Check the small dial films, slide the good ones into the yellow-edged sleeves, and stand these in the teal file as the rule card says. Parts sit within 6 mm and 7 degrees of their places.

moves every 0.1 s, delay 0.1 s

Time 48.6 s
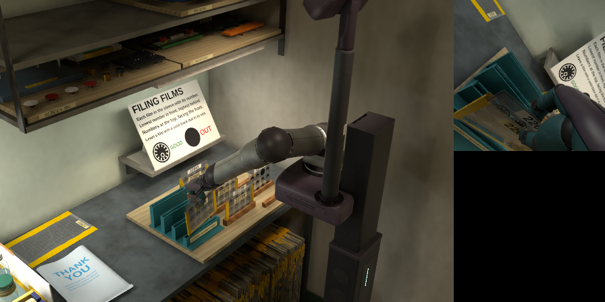C529 R472775650515594530423492564001t515537624i524553626m506554625r490542556l478542551e532671567

R502499499498507503500
R502503500
R501507500
R501509500t503513495i498491496m500495498r500501500
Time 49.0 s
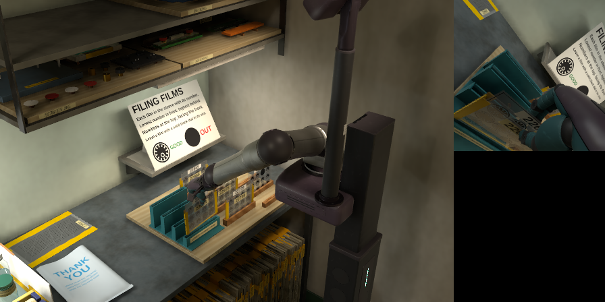C529 R473775650514595528428491568001t515537624i524553626m506554625r490542556l478542551e532673566

R499509498
R498509498
R500510499498500501500
R503513503497500503500
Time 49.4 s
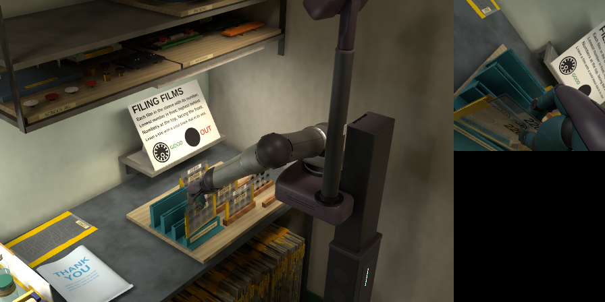C529 R472779649514595528428491568001t515537624i525551625m506554625r490543556l478542551e531676566

R506519505495500503500
R505522505496500503500
R503520503497500502500t502514496i498494498
R502511502
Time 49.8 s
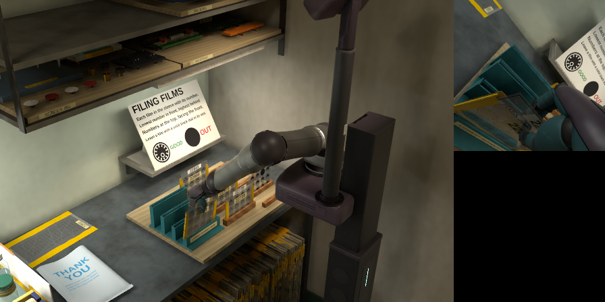C529 R473785650511597523428492569001t514537624i525551625m506554625r490543556l478542551e526675570

R503508501
hold
R502508501
hold
hold
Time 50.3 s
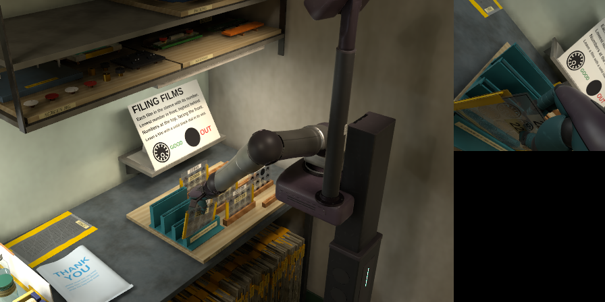C529 R473785650510597523428492569001t514537624i524551625m506553624r490544555l478542551e525675570

R502500501
R502491501
R502479501
R502469501
R502468500
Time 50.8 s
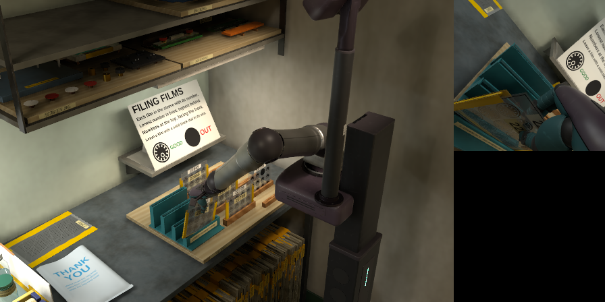C529 R473781650511597522428492569001t514537624i525552625m506554625r490543556l478542551e528670571

R501474500
R501483501
hold
R501497501
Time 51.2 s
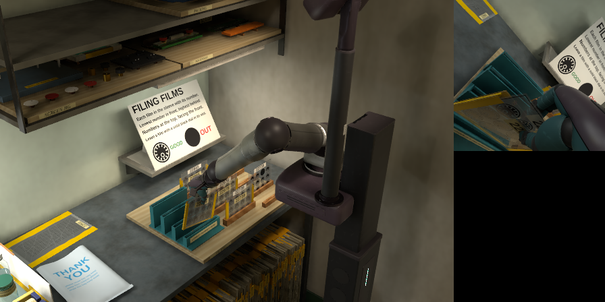C529 R473773650510597522428492569001t514537624i525552625m506554625r490543556l478542551e531665571

hold
hold
R503494501501500500500
R503488501502500498500
R496484498506501493500
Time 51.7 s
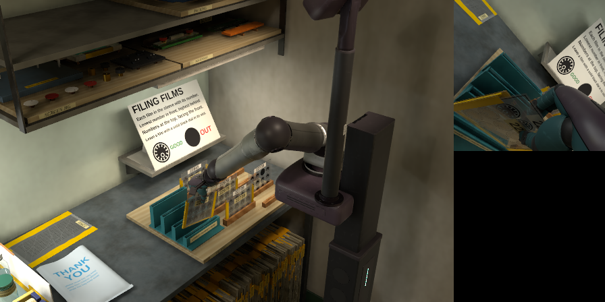C529 R474772651511597523428491569001t514537624i525552625m506554625r490543556l478542551e532665570

R488487495511502489500
R489503494514502486500
R496519497515502486500
R503525500511502490500
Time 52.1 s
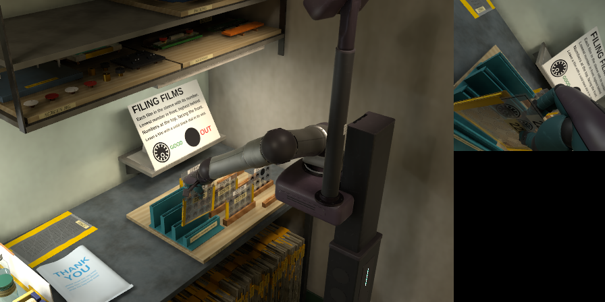C529 R471769649524591535428492569001t514537624i525552625m506554625r490543556l478542551e535679562

R505521502506501494500m499494497
R504512502
R503505501
R502501500500500500500
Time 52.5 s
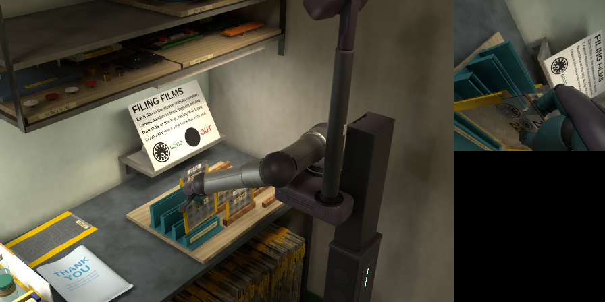C529 R472776650531586541429492570001t514537624i525552625m506554625r490543556l478542551e534687560

hold
hold
R501502501500499500500
R500505501
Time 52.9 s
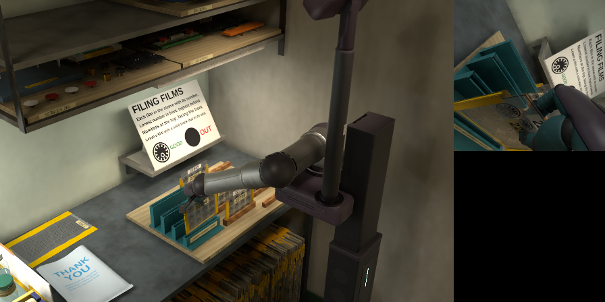C529 R472776650531586541428492569001t514537624i525552625m506554625r490543556l478542551e534687560

R500508501
R500509500
R499509498
R498509497
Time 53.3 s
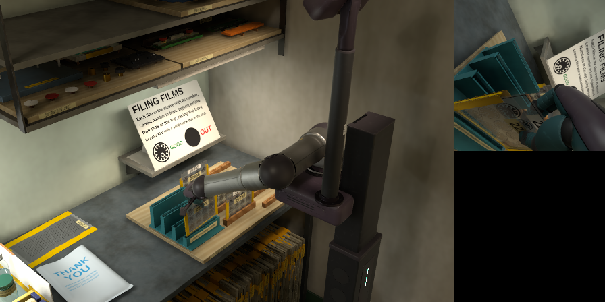C529 R472779650531586541428492569001t514537624i525552625m506554625r490543556l478542551e534690560

R500510499498500501500
R503513503497500503500
R505516505496500504500
R505519505496500504500
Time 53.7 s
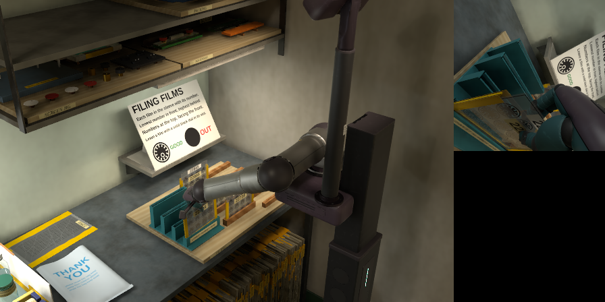C529 R472783650529587540428492569001t514537624i525552625m506554625r490543556l478542551e532691561

R503516503
R502511502
R501505501
hold
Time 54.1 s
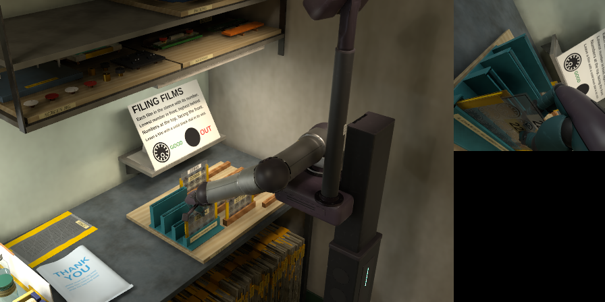C529 R473789651527589537428493569001t514537624i525552625m506554625r490543556l478542551e530693562

hold
Rt501513495i497493497m500494497
hold
Rt501510497i498495498m500495498
Rt501503499i500498499m500499499
R501496500t500499500i501501500m500501500
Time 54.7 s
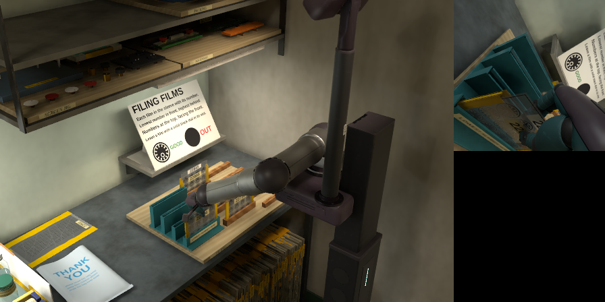C529 R473789651527589537428493569002t514536624i524552625m506554625r490543556l478542551e530693562

R501486500t500497500i501503500m500504500
R502474501t500495500i501505500m499505500
R508461506t501489500i500514500m500512500r500498504l500498503
R516455514499499501500t501493500i499512500m500509501l500499503
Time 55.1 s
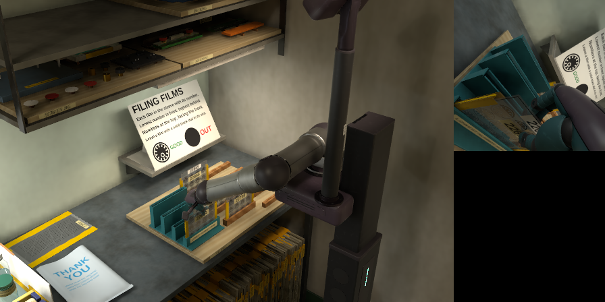C529 R473784651526589537428493569010t514533624i525556625m506558625r490543556l478542551e532687562

R529462526497498503500i499508500r500498507l501498506
R542476538495497505500r500500504l500499504
R551489546494496506500r500500504l500500503
R554495549493495507500l500500502
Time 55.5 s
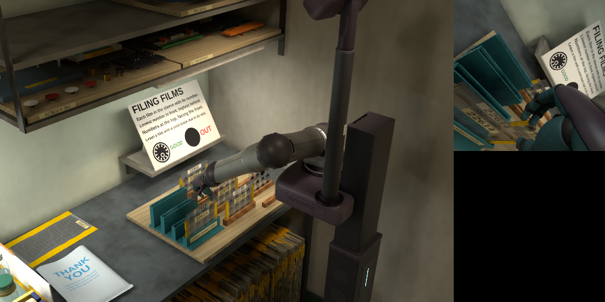C529 R483772660522591534427492568025t515527624i524566625m506566626r490541563l478540557e529667571

R554499548493495507500t500501500r500500502
R553503547494496507500r500500502e460464588
R549512544496497505500l501500501e458492580
R544522538497498503500r500499501e457517568
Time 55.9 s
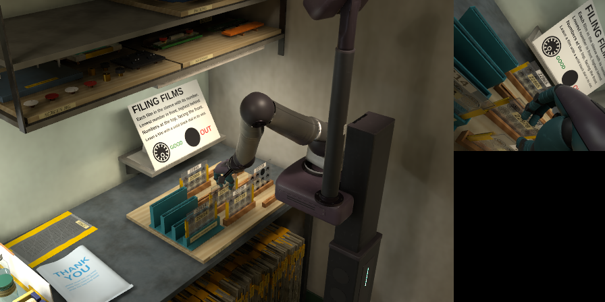C529 R503773679512595527424491564024t515527624i524566625m506566626r490541565l478540558e515653600

R530529525
R517529512l500499501
R506520503
hold
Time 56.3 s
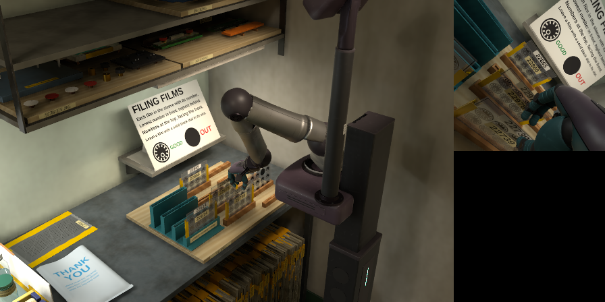C529 R511782685511596526423492563024t515528624i524566625m506566626r490540566l479539559e504664612

hold
hold
R500509501t500505500i500495500m500494500
R500517501500499501500
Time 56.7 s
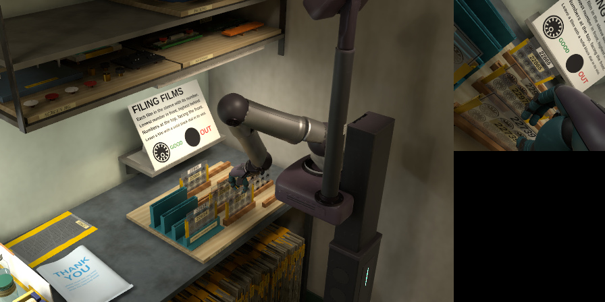C529 R511784685511596526423492563022t515528624i524565625m506565626r490540566l479539560e503665612

R501521501t500505500i500495500m500494500
R501517501t500505500i500495500m500494500
R501511500t500504500i500495500m501494500
R501504500500500500500t500505500i500495500m500494500
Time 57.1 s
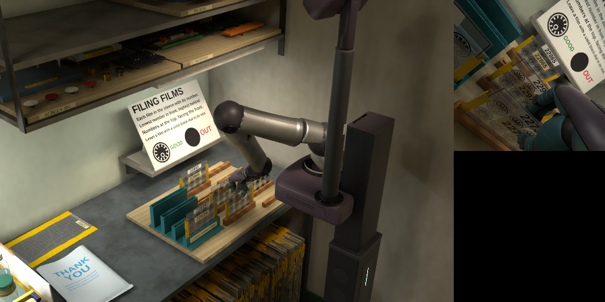C529 R510790686510596526423491563008t515535625i524559626m506557626r490540566l479539560e500673613

R502501500t500505500i500494500m500494500
Rt500505500i500495500m500495499
Rt500501500i500496500m500498499
R502498501t501507498i499498499m500496498l500500499
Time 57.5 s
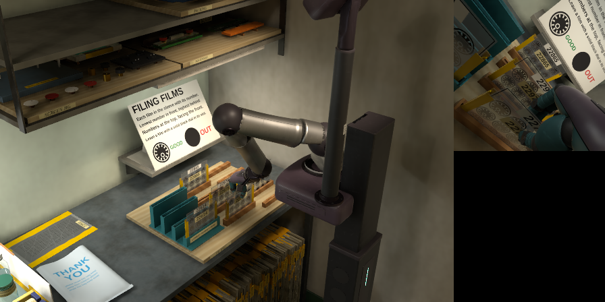C529 R510791686510596526423491563003t515536625i524554626m506554627r490540566l479539560e500673613

R501491501t501512496i498497498m499494497r500500497l501500498
R501482501t501516494i498495497m499493496l501500497
R501472500t501514495r500500497e514469496
R500465498t502514495i499493498m500491496r500500497l501500497e521460493
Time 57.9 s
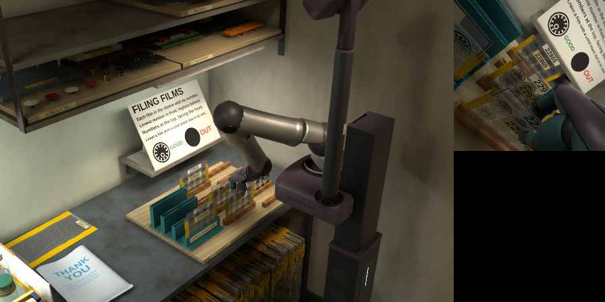C529 R510787686511596526423491563001t515538625i523554625m506554626r491540563l479539557e502667613

R497457489e533450482
R492452478r500500497l500500498
R486449470t501514495r500500497l500500498
R482450467501500499500
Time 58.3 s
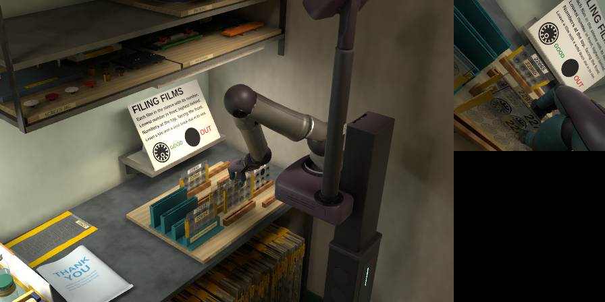C529 R508772681510596526423491563001t516538625i524554626m507553626r491540560l479539555e517648605

R476452467r499501497l500501498
R471455468501500498500
R462461470502500498500
R454468473502500498500r500501499l500501499
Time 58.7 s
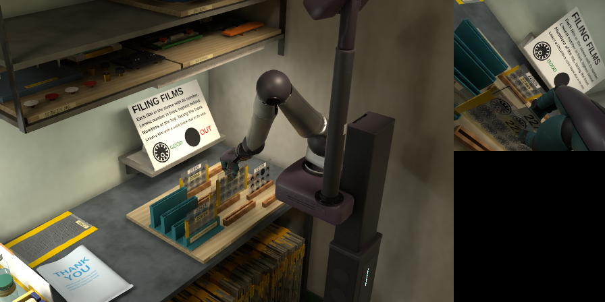C529 R499755670512595527422492563001t515538625i524554626m507553626r490540557l479540552e539639588

R447483479503500498500
R443497485
R443515491502500498500r500502499l500501499
R447529494
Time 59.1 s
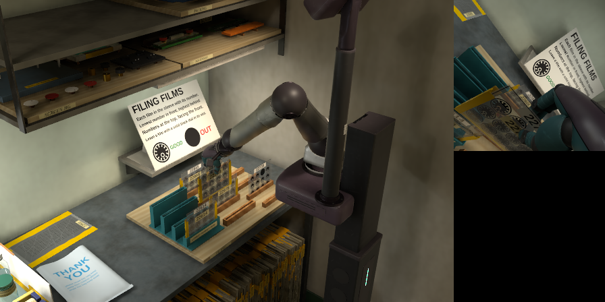C529 R481750663514594530422492562001t515538625i524554626m507553626r490541557l478541552e537648578

R454540495
R462544495
R474539495500500501500
R484530496
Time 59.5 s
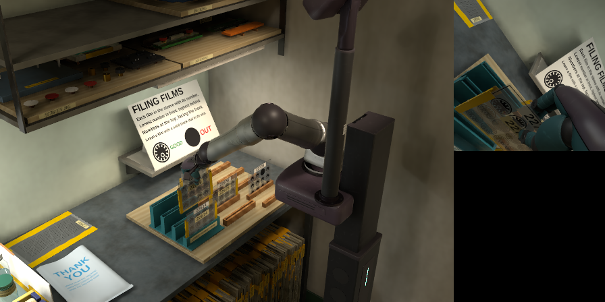C529 R464764660516594531422492562001t516538625i524554626m507553626r490543556l478542551e525663577

R493518497
hold
hold
hold
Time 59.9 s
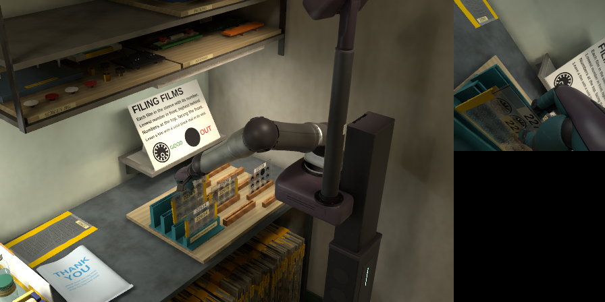C529 R461770659515594531422492562001t516538625i524554626m507553626r490543556l478542551e523668576

hold
R501500501500498499500
R501502502500496499500
R501505502500496499500
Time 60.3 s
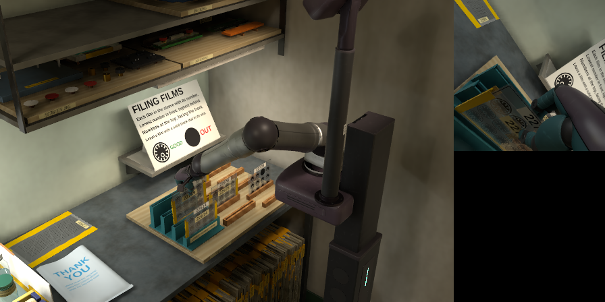C529 R461770660515594531421492561001t516538625i524554626m507553626r490543556l478542551e522667577

R501508501
R500509498
R499509497
R500510499498500501500
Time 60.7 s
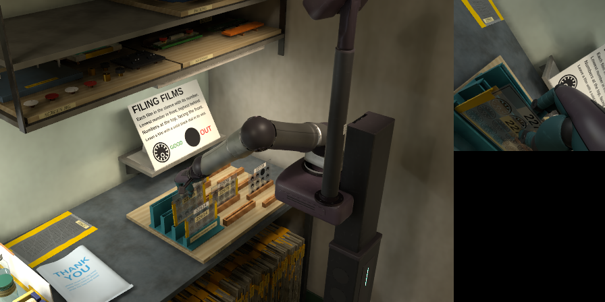C529 R461774659515594532420493559001t516538625i524554626m507553626r490543556l478542551e521669578

R503512502496500503500
R505516505496500504500
R506519505496500504500i499495498
R504516503
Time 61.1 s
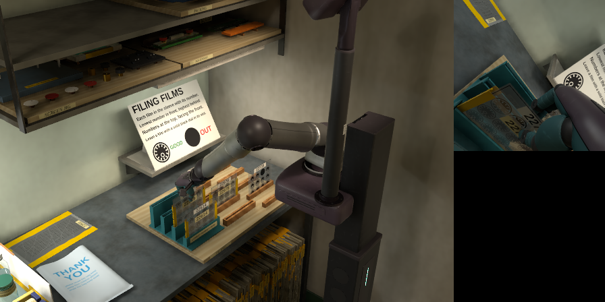C529 R462780660511596527420492560001t516538625i524554626m507553626r490543556l478542551e517669582

R503511502
hold
R502502500
hold
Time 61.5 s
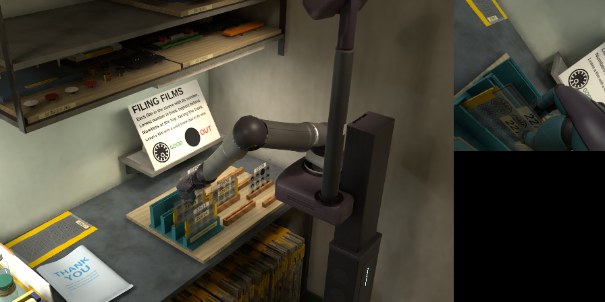C529 R462782661511596526420492560001t516538625i524554626m507553626r490543556l478542551e515670583

hold
R501499500
Rt500511497i499496499m499494497
Rt500504499i500499500m499498499
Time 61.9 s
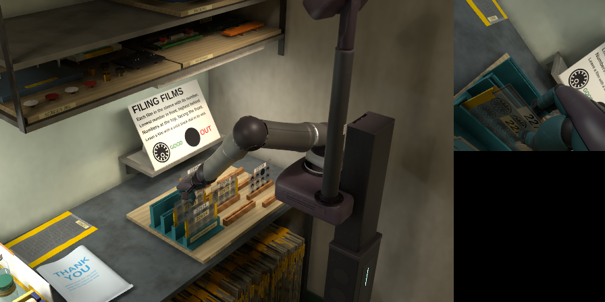C529 R462782661511596526420492560001t516538625i524554626m507553626r490543556l478542551e515670583

R501496500t500499500i500501500m500501500
R501487500t500497500i500503500m500503500
R501476500t500495500i500505500m501505500
R502459501t500488499i500512499m500514499r500500503l500499504
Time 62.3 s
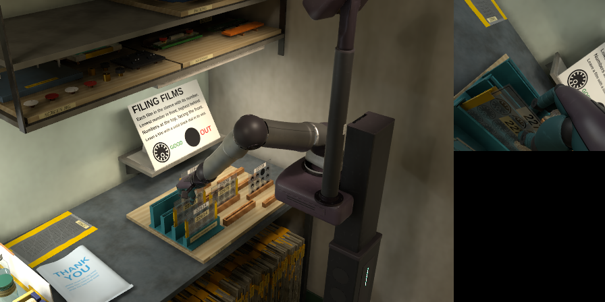C529 R462779660511596526420492560007t515534625i524557626m507556626r490543556l478542551e517667583

R502449506t500492499i500510499m499511499r500499504l500499503
R502454523r500498507l501498506
R502468543i500502500r500499504l500500503
R502486558500501500500t500501500r499501504l500500503
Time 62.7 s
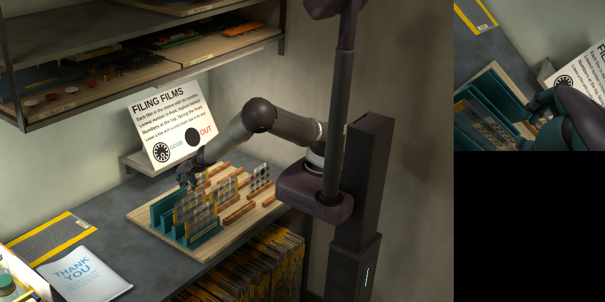C529 R462764667511596526420492560025t515527624i524567625m506567625r490541562l478540556e520654590

R501499564r500500502l500500502
R502508564500502501500m500499500r500500502
R503512564500502501500
R503514564500502501500r500499501l501500501
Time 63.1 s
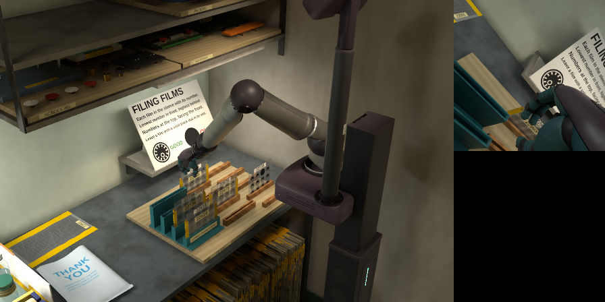C529 R462765690511596526421492561024t515527624i524567625m506566625r490541564l478540558e512651612

R503515564r500499501
R503517563500501501500
R502519562500501501500r500500501l500499501
R503522560r500500501
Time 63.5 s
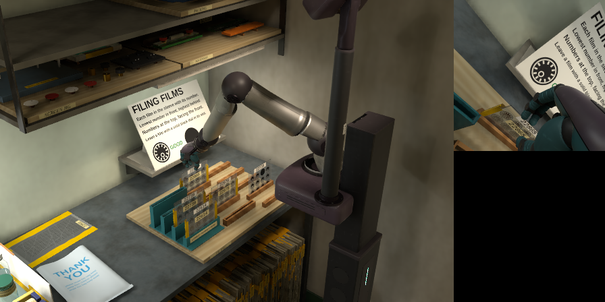C529 R462772715511596526422492563024t515528624i524567625m506566625r490541566l479539559e506655635

R502525555
R503527537
R502526518
R501517504
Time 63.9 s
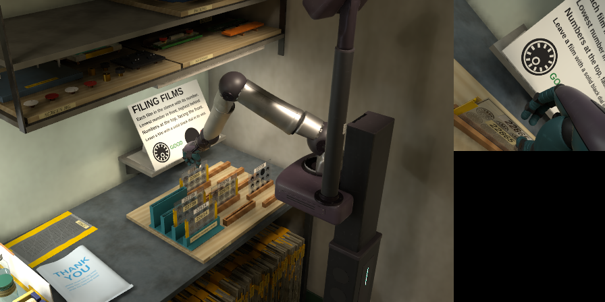C529 R462781727511596526423492563024t515528624i524567625m506566625r490540566l479539560e504662650

R501508500
hold
hold
hold
R501509501t500504500i499496500m500495500
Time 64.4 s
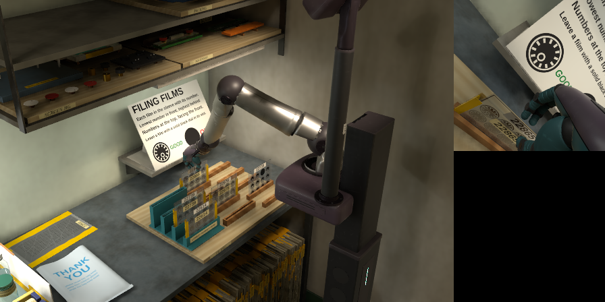C529 R462783727511596526423492563024t515528624i524567625m506566625r490540566l479539560e503664651

R500519501500501500500
R500523502i500496500m500495500
R500519501t499503500i500496500m500495500
R501511501t499503500i500496500m500495500
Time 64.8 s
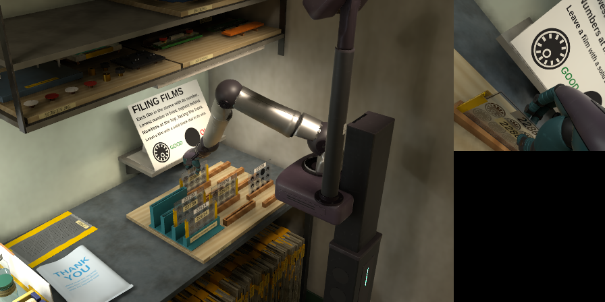C529 R462789727511596526423492563016t516531624i524562625m506561625r490540566l479539560e500670651

R502505500t500503500i500496500m500495500
Rt500504500i500495500m500495500
Ri500496500m500495500
Rt500504500i500495500m500495500
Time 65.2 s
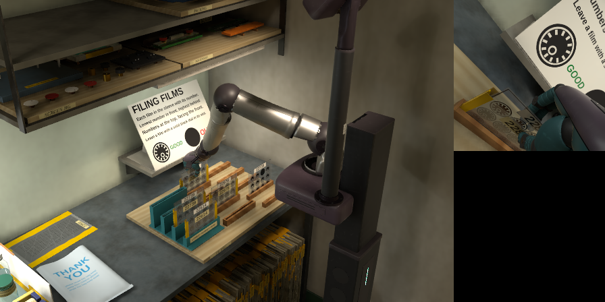C529 R462791727511596526423492563005t515535624i524556625m506554626r490540566l479539560e500672651

R502499500t500499500i500495500m500499499
R502492500i500495500m500500499
R502483500t500505498i499499499m500496498
R501473500t501512497i499498498m499494498r500500497l501501498
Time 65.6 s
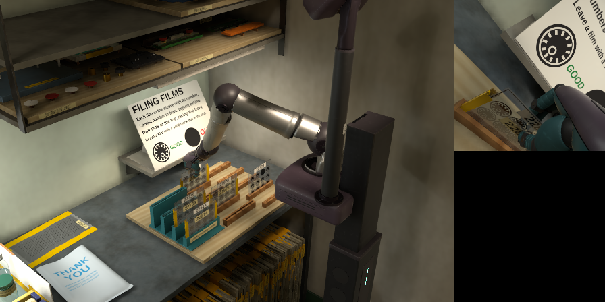C529 R462789727511596526423492563004t515534624i524552626m507553625r490540566l479539560e500669651

R501465498
R497458488t501510497l501500497
R492454476r500500497l501500497
R486455464
